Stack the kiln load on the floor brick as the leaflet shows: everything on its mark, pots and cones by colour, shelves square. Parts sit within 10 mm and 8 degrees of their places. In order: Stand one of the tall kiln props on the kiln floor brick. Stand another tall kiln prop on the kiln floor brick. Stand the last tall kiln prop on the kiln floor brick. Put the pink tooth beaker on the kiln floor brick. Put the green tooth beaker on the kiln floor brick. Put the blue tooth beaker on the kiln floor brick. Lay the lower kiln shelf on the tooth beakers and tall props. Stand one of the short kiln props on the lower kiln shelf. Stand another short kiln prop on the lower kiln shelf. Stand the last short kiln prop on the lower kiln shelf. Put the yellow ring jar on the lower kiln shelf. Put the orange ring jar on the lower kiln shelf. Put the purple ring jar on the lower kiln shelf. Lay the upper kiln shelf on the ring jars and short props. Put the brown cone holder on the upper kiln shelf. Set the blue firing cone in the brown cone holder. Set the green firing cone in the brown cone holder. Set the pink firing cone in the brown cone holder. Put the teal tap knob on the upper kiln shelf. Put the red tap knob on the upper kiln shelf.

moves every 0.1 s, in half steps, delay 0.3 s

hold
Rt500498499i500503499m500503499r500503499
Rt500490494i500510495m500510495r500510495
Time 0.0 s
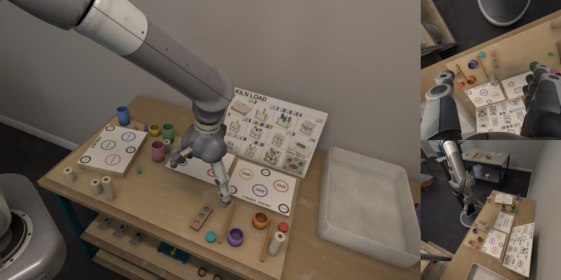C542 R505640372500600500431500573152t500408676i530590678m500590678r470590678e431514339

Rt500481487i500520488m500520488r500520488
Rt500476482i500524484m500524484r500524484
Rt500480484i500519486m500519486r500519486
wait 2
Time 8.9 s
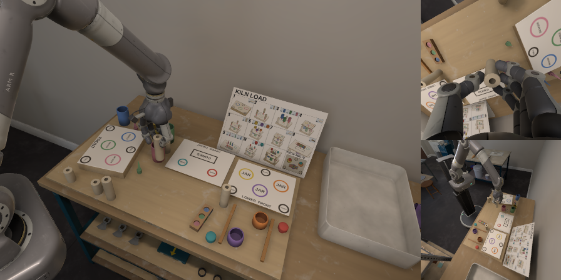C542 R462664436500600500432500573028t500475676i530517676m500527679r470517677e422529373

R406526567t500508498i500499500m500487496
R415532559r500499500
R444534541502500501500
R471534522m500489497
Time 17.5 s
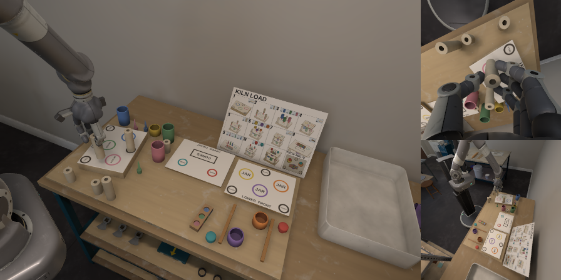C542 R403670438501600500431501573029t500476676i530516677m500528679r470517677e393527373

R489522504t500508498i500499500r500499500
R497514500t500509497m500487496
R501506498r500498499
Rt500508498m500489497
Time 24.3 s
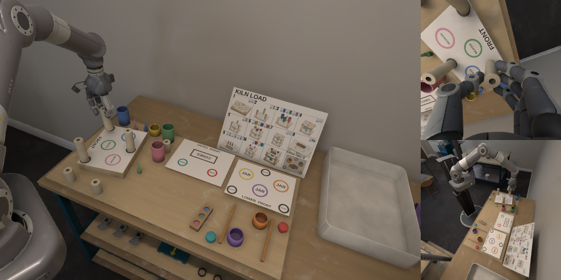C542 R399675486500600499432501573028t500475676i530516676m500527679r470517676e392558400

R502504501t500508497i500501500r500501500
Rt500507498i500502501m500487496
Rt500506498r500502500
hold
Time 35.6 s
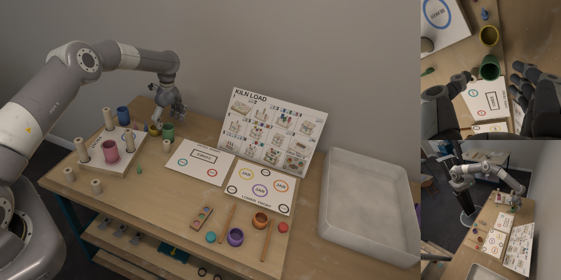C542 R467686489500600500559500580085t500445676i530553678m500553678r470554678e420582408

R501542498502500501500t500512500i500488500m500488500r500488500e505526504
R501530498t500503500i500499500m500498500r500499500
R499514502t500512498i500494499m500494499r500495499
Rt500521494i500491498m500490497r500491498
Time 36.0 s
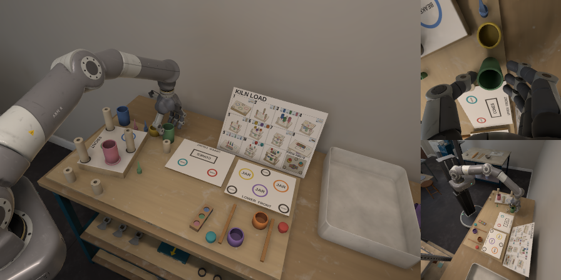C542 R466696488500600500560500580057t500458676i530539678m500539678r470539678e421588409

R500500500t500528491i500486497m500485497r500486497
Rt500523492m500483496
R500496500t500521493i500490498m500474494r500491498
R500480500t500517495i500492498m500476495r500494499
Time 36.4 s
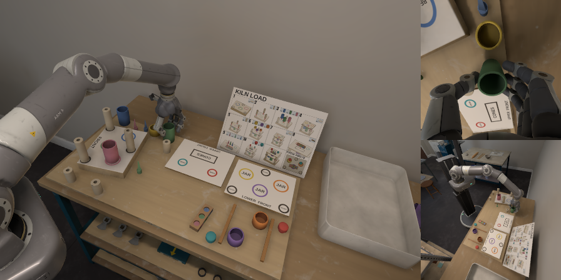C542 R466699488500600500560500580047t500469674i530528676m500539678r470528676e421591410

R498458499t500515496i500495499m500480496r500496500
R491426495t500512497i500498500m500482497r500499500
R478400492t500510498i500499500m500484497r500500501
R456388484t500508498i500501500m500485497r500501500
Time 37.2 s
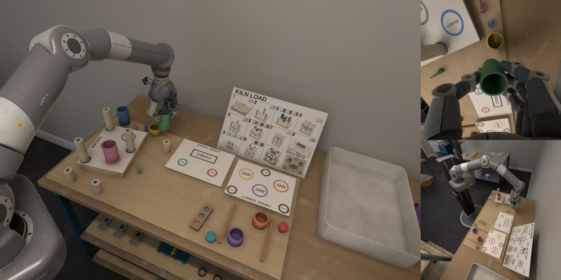C542 R460675486500600501560499580047t500469675i530526676m500539679r470526677e415573406

R385446456t500503499m500490498r500502500
R380462455t500502499m500491498
R379482454t500504499m500489498
R385520456t500507499i500499500m500488498r500499500
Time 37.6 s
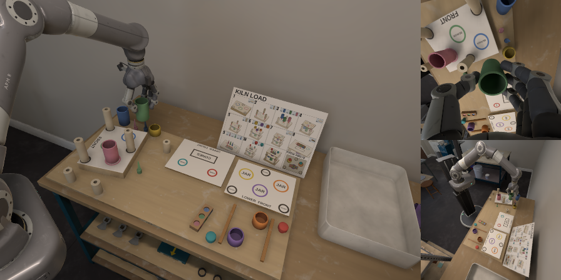C542 R437658478500600501560499580048t500466676i530528677m500538679r470529677e398552397

R399556461t500511497i500497499m500487497r500497499e441500483
R428590473
R458608485
R482600493t500509498m500488498r500499500
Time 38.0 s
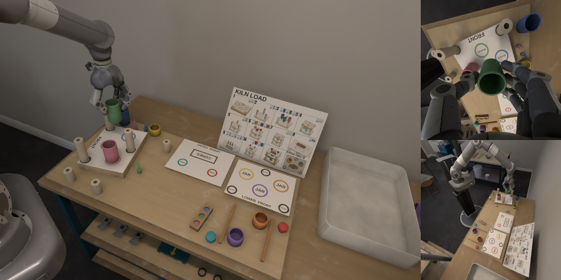C542 R409661467500600501560499580048t500466676i530528677m500537679r470529677e380542387

R497578497
R501548498t500508498m500487497
R501524498m500488497
R500506500t500506499i500501501m500489498r500501501
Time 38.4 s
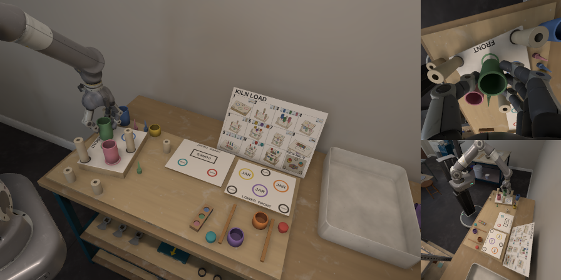C542 R404680465500600500560500580048t500466675i530526677m500537679r470527677e377549391

hold
Rr500501500
R500500500t500506499
R498502499t500504499m500492499
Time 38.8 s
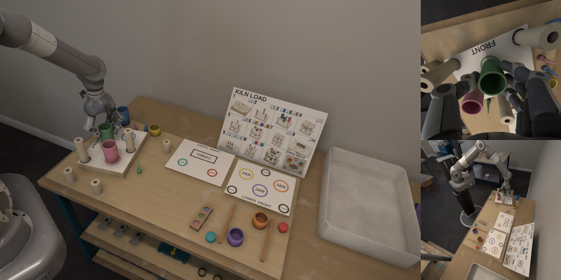C542 R404685465500600500560500580048t500466676i530527677m500537679r470527677e378553394

R497512495501500498500t500501500m500497500
R497520492504500498500t500499500i500501500m500501500
R497516495504500498500t500498500i500502500m500502500r500502501
R500508497t500497500i500504500m500503500r500504501
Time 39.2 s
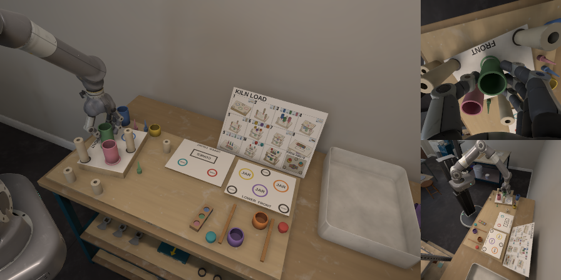C542 R403687465500600501560499580049t500466676i530527678m500538679r470528677e377553394

Rt500496500i500505500m500504500r500506501
Rt500488500i500515500m500511499r500515500
R500500500t500486500i500518500m500512499r500518500
Rm500507499
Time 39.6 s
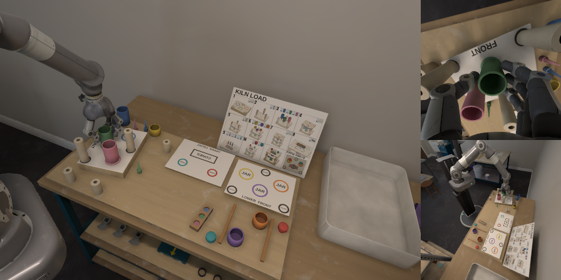C542 R403689464501600502560498580055t500463676i530531678m500541679r470531678e377553394

Ri500508500m500501499
Rm500499500
R500498500t500497500i500503500m500501500r500503500
R500480500m500501500
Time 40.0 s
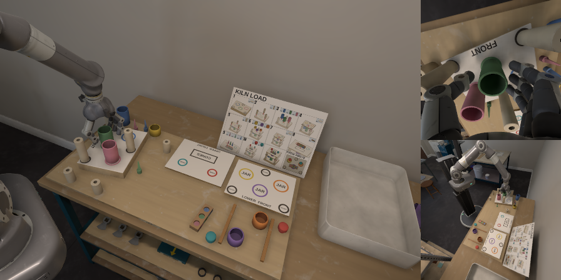C542 R403689464501600502560498580077t500450676i530548678m500550678r470548678e377553394

R501458498
R505430497e494464474
R515410495500502500500
R542408488500508500500
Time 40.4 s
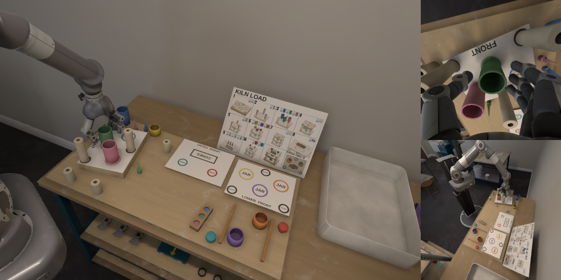C542 R403686464501600502560498580079t500448676i530550678m500550678r470550678e377552394

R572418480500514500500
R596436474497518500500
R606450472497520500500
R610460470500520500500
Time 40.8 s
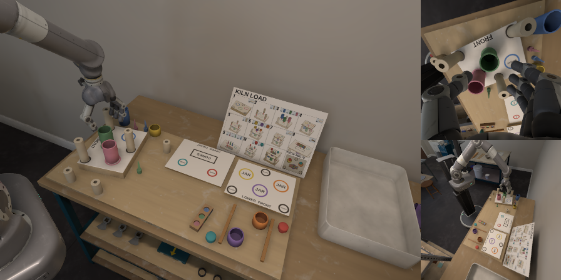C542 R409668462501600503563497577079t500448676i530550678m500551678r470550678e378542386

R611466469500520500500
R611466469498522499500e540494500
R610468470498520499500e537498503
R600474472500518500500e539500504
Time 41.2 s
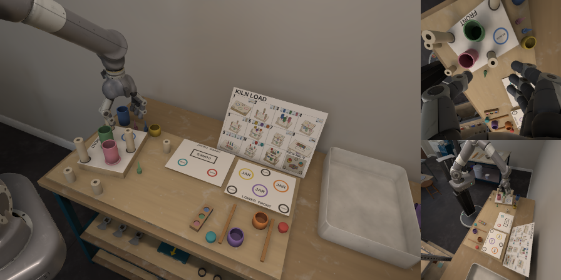C542 R432657456501600503574497567080t500448676i530550678m500551678r470550678e387535382

R589482476500516500500
R567492481500512500500
R542500488498508499500
R521508494498504499500
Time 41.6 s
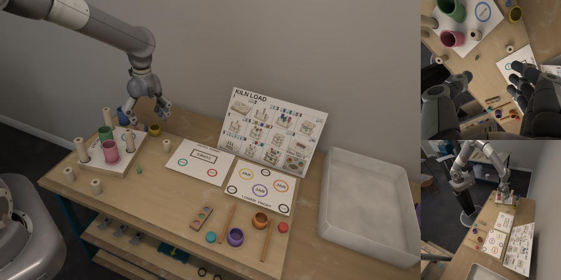C542 R456651449501600502583498555080t500448676i530550678m500551678r470550678e396534382

R507510498
R503508500
hold
hold
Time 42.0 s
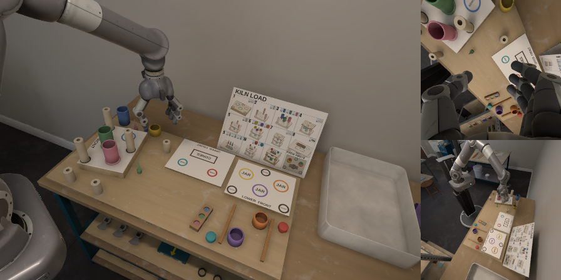C542 R464651447501600501586498551080t500448676i530550678m500551678r470550678e401536384

hold
R498504499
R500516500e498514499
R500532500e498532499
R500544500e498542499
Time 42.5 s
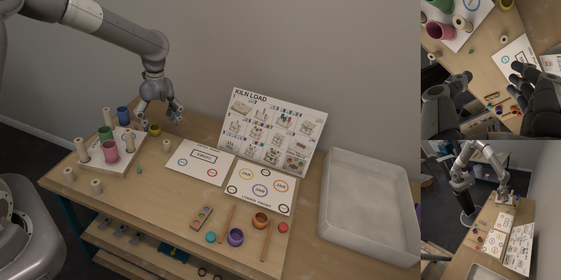C542 R464652447502600501586498551080t500448676i530550678m500551678r470550678e401536384

R500544500e500542500
R500538500e498540499
R500526500e497530497
hold
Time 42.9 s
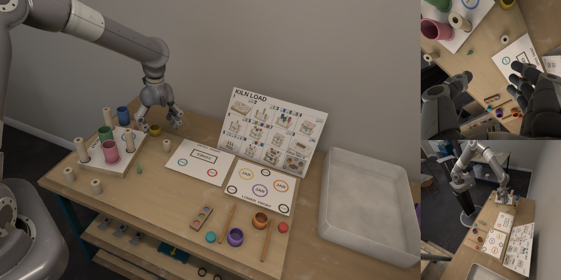C542 R464659447502600501586498551080t500448676i530550678m500551678r470550678e401542384

hold
R501500498
hold
hold
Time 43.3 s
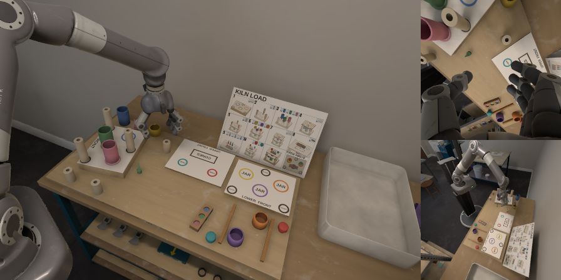C542 R464664447502600501586498551080t500448676i530550678m500551678r470550678e401548384

B502500502
B513500510
B528501522
B539501531
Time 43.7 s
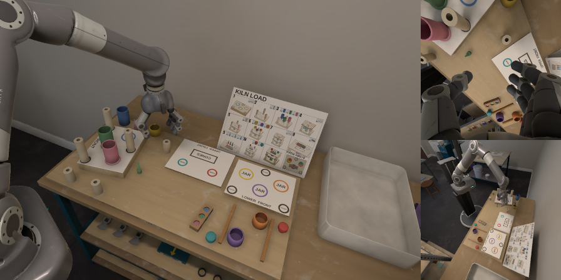C542 R464664447502600501586498551080t500448676i530550678m500551678r470550678e401548384

R500504506 B539501530
B529501522
B513500511
R500496494
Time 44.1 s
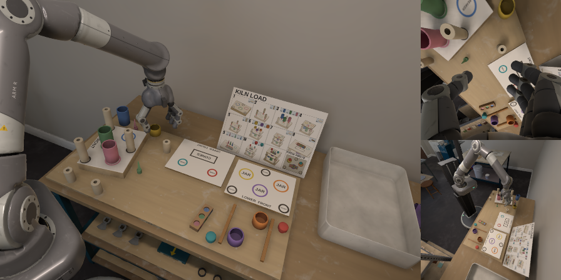C542 R463664458502600502583498556080t500448676i530550678m500551678r470550678e404548392

hold
hold
hold
hold
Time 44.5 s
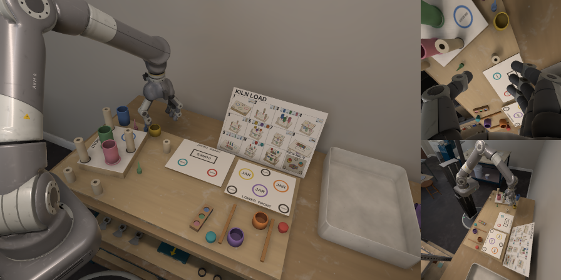C542 R462664467502600501580498559080t500448676i530550678m500551678r470550678e406548398

hold
hold
hold
R494482506t500496500i500503500m500503500r500503500
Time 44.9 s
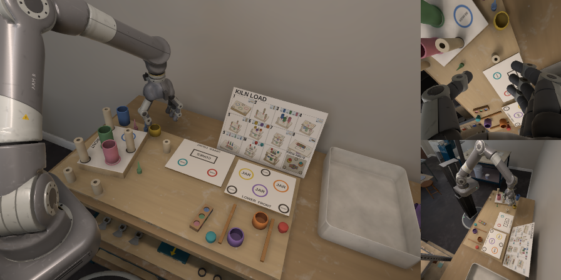C542 R462664466502600502581498559080t500448676i530550678m500551678r470550678e406548398

R481466515
R458470537t500497500
R435486559499502501500
R419502575
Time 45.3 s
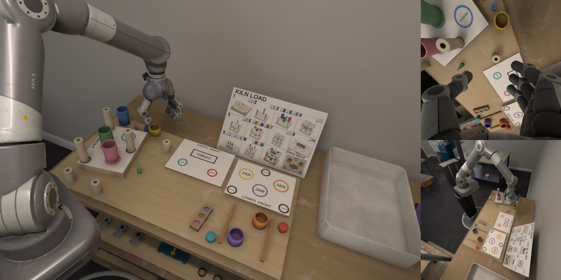C542 R461663467501600502581498559081t500447676i530551678m500551678r470551678e406548397

R412512579500502500500
R411518577500502500500e464552537
R413522577499502501500e467560540
R413526580500502503500
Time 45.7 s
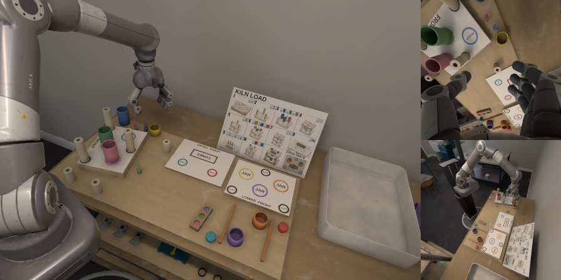C542 R449659479501600501581499558085t500445676i530553678m500553678r470553678e401551400

R415526579501504501500
R415528576
R415534573501502501500
R429554565
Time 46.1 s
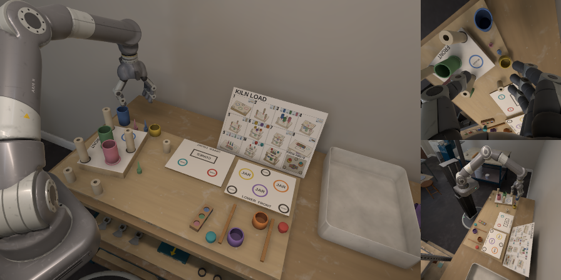C542 R429664496501600500582500557085t500445676i530553678m500553678r470553678e394564409

R448570550
R474570528
R493558510
R501538501
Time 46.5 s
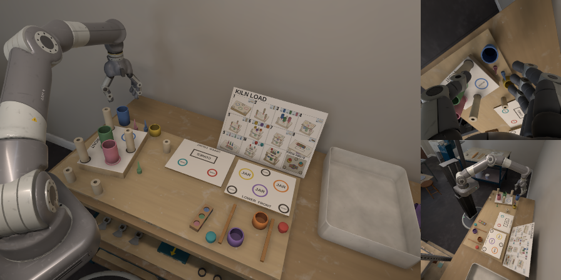C542 R411672512501600499583500555085t500445676i530553678m500553678r470553678e393582418

R503520500
R501508499
hold
R500500500
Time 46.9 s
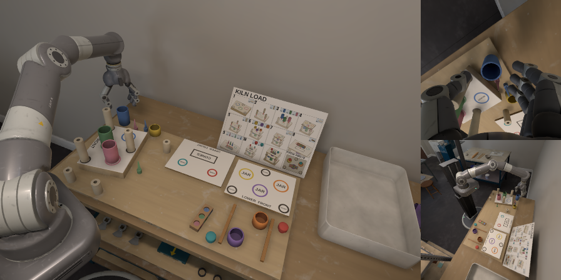C542 R407685516500600499583500555085t500445676i530553678m500553678r470553678e393592421

hold
R501502499t500504500i500495500m500496500r500496500
R501514499t500512500i500488500m500488500r500488500
R503530500500502500500i500488500m500488500r500488500
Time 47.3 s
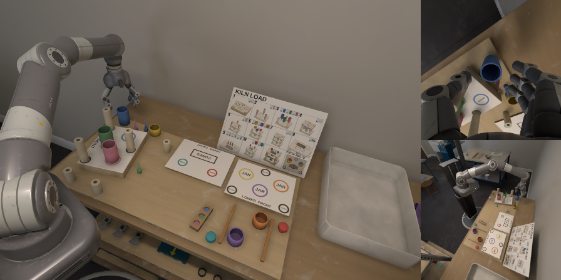C542 R407686516500600500583500555085t500445676i530553678m500553678r470553678e393592421

R504544499t500512500i500488500m500488500r500488500
R504548499t500512500i500488500m500488500r500488500
R501540499t500508500i500495500m500494500r500494500
R501528499t500508498i500497499m500496499r500496499
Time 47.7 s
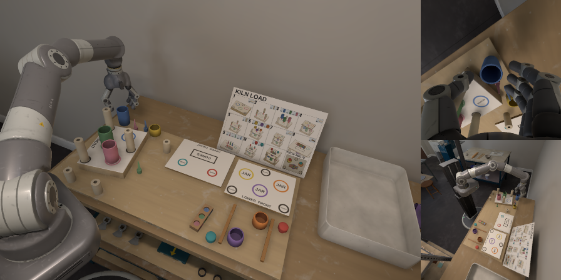C542 R408690516500600500584500555069t500452676i530544678m500544678r470544678e393594422

R500514500t500517495i500492498m500491498r500492498
Rt500527491i500486497m500485496r500486497
Rt500526491i500487497m500483496r500487497
Rt500524492i500489498m500478495r500490498
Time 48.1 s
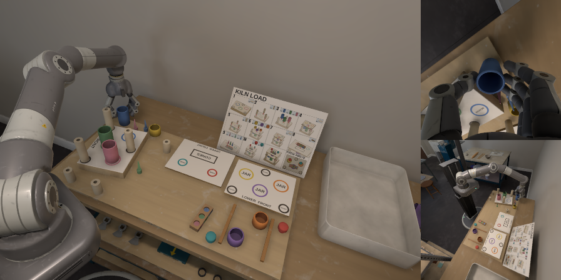C542 R408698516500600500584500555050t500462676i530535678m500536678r470535678e394598423

R503500500t500519495i500492499m500474495r500495500
R503486500t500517496i500494499m500478496r500498500e494496497
R501466499t500514496i500495499m500483497r500501500
R502434496500502500500t500512497i500497499m500485497r500502500
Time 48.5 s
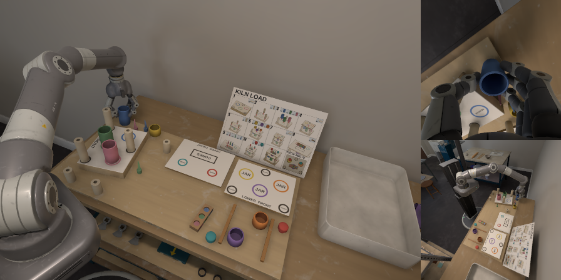C542 R408699516500600500584500555046t500469674i530526676m500539678r470523675e394598423

R503408489500506500500t500508498i500499500m500486497r500504501
R511394473500514500500t500506499i500501500m500487498r500504501
R517396454499524501500t500505499m500488498
R526414431499538501500t500504499i500501500
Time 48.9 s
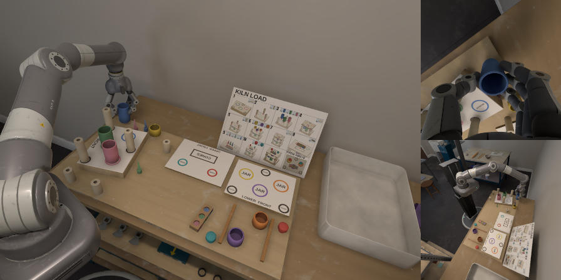C542 R408692515500600500584500554047t500468675i530526676m500539679r470524676e393594422

R533436413499548499500m500486497e462412443
R538468400499554499500t500505499m500485497e459426442
R539498396497558500500t500507499m500486497e463444450
R536536410497550500500t500508498i500499500r500499500
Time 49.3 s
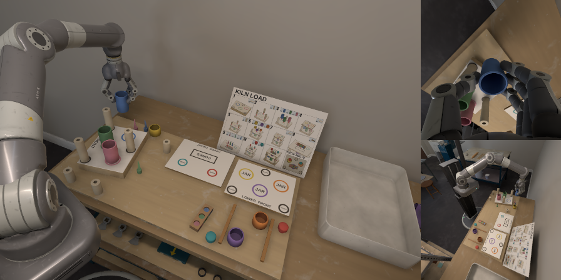C542 R412670506499600501593500538048t500467675i530527677m500538679r470527677e389574413

R527568433497538500500t500510498
R515578461497522500500t500509498
R506568483499508499500
R503546494t500507498m500489498
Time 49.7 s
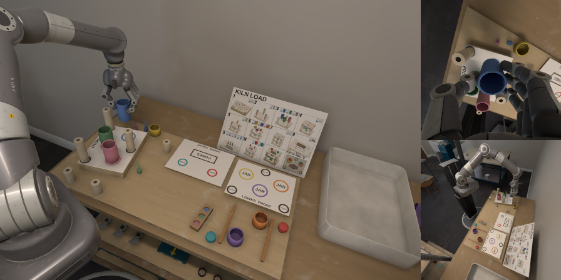C542 R420670485499600501600501498048t500466676i530527677m500537679r470527677e381561403

R500524497t500507499
R500508500t500506499i500501500r500501500
R500502500
Rt500505499m500490498
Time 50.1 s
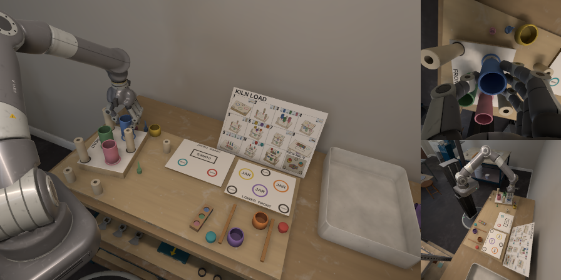C542 R422685479500600500599500488048t500466676i530526677m500537679r470526677e379566405

Ri500501501m500488498
R499500499t500504499m500490498
R496508498500500497500t500502499i500499500m500496499
R493516498500500494500t500499500i500500499m500501500
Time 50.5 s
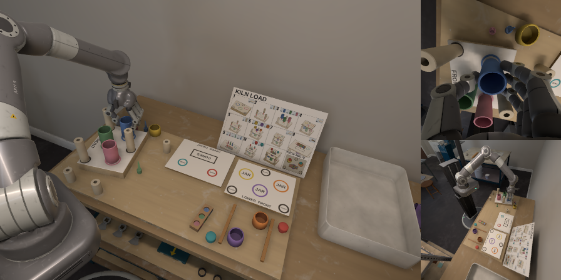C542 R422686479500600500599500488048t500466676i530527677m500537679r470527677e379567406

R494514500t500498500i500502499m500503500r500502500
R497508500t500497500i500504500m500504500r500504500
Rt500496500i500505500m500504500r500505500
R501502499t500490500i500514501m500510500r500514501
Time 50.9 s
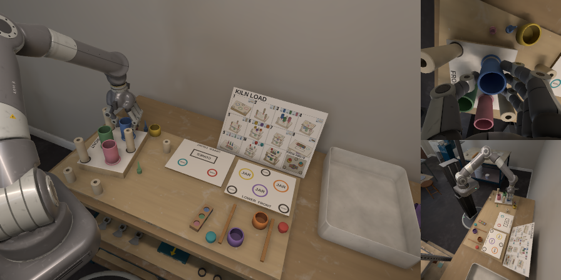C542 R421688479502600500599498489050t500464676i530527677m500538679r470527677e377568406

Rt500486500i500518501m500512499r500518501
R500500500i500515501m500507499
R500500500r500509500
Rt500497500i500504500m500499500
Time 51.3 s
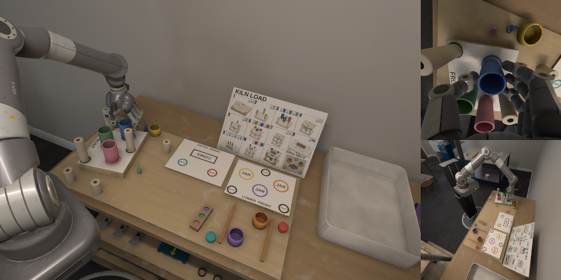C542 R421689479502600500599498488059t500460676i530533677m500543679r470534677e377568406

R500498500t500497500i500504500m500501500r500504500
R500480500t500489500i500511500m500510500r500511500
R501456499t500481500i500519500m500518500r500519500
R503426497t500475500i500524500m500524500r500524500
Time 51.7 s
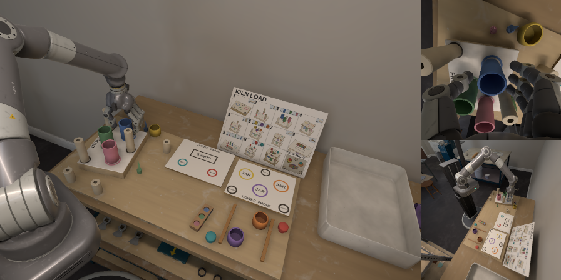C542 R421689479502600500599498488077t500449676i530548678m500550678r470549678e377568406

R509402497500498500500t500472500i500524500m500526500r500521501e504456469
R533402488500492500500t500472498i500522500m500522499r500526499
R566418476500484500500t500474494i500524494m500525493r500528493
R596458467499478501500t500476488i500528486m500527486r500529486
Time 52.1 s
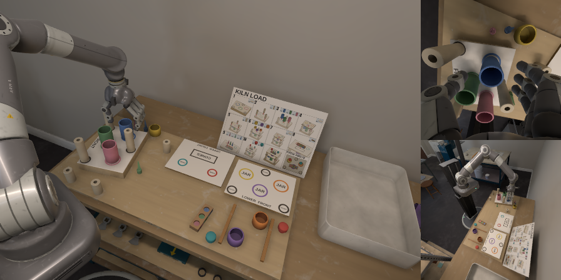C542 R421679479502600500599498488110t500433677i530566678m500566679r470566678e378563403

R611498460499474501500t500472481i500530483m500530483r500528483
R616522459499472501500t500477483
R613526459499470501500e566496514
R614526457500470500500t500493494i500504497
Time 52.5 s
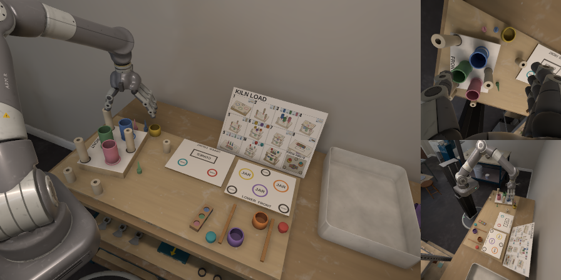C542 R434663474502600501600498500152t500402672i530597673m500598673r470599673e385553397

R613526459500472500500r500501499
R614526457500474500500
R614528457500472500500
R614526457500472500500
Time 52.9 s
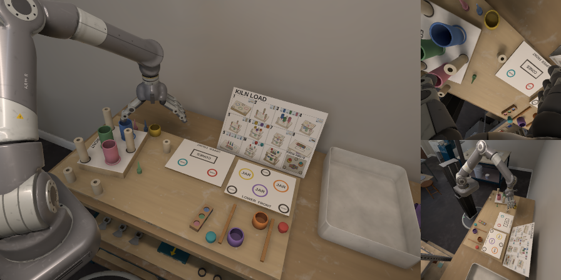C542 R459668465501600501597499523152t500381656i530618661m500618660r470618660e401551400

R614526457500472500500e576516510
R613526459501472499500
R613528459501472499500
R614528457500472497500
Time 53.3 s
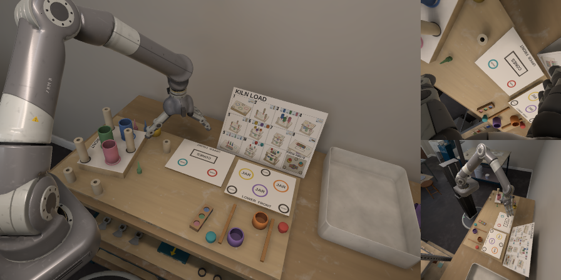C542 R484674455500600500590500543152t500380655i530619660m500619660r470619660e419553402

R614526457500472500500
R613526459500472500500
R614526457501472499500e584540489
R613526459501472499500
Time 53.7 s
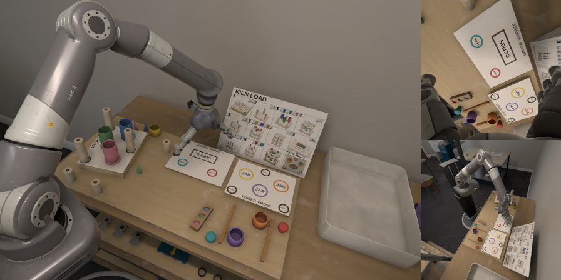C542 R509680446500600500578500562152t500380655i530619660m500619660r470619660e438558403

R613526459500472500500
R613528459500474500500
R610532459501474499500
R603532463501474499500
